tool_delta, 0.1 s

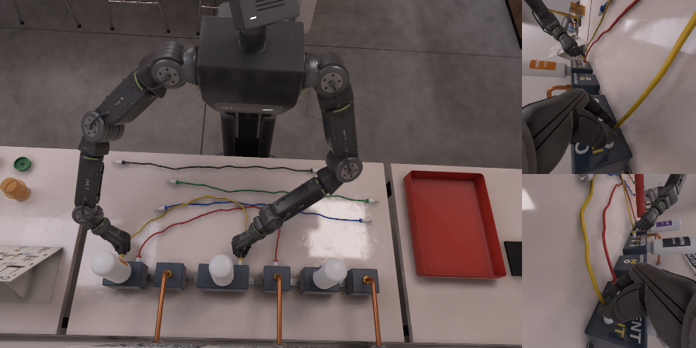R -406 1342 268, -2 80 -60, 100 0 -4, 0, tips 13 30 104, 14 47 105, 5 37 60, -8 35 53, -18 33 48. L 8 1341 261, 1 80 -61, 100 0 1, 0, tips 14 -31 104, 14 -47 106, 6 -37 55, -8 -35 48, -18 -34 44. Base. Camera 1381, 5 92 39, 100 -6 0

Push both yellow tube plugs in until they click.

R497500492500500500506t499494500i499507500m500500501r500500502l500500501 L497501493500500500504t499506500i499493500m500500504r500500503l501501503
